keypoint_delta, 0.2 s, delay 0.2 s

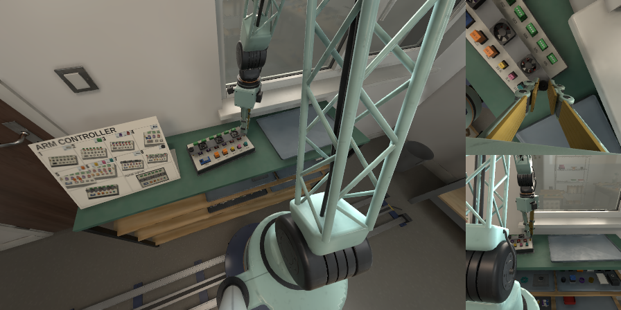R 62 571 580, 0 100 0, 30 0 95, 22. Base. Camera 1495, 0 82 58, 100 0 0

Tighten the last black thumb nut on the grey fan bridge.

R500500500494500513506500487 B500500500
